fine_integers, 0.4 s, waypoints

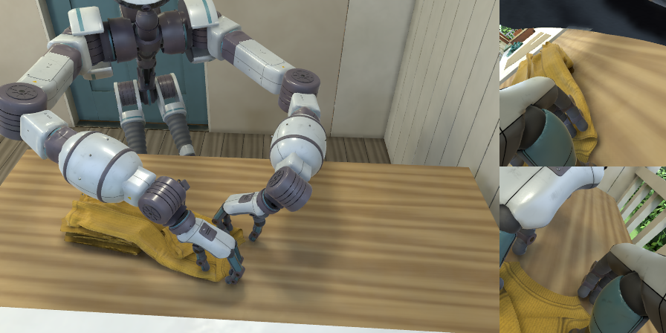R 940 -8 23, 0 1 -100, 64 77 1, 49, tips 21 23 153, 30 93 154, 5 93 154. L 839 85 23, -4 -6 -100, 63 77 -7, 49, tips 21 -23 153, 30 -92 155, 6 -93 154. Base. Camera 1644 -183 944, -73 27 -63, 34 94 0
94020,-835,2298,10720,29529,96,4899,2119,2345,15301,2963,9288,15434,550,9280,15423,83890,8536,2316,-10528,-29390,1082,4943,2110,-2271,15326,2966,-9237,15476,587,-9271,15429,0,0,0

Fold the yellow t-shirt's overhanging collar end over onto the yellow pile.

93725,-1212,2161,10723,29524,134,3849,2104,2926,15302,2960,8746,15432,585,8696,15422,83594,8107,2113,-10519,-29376,1126,2860,2256,-3808,15081,2964,-8247,15317,589,-8715,15340,7,5,0
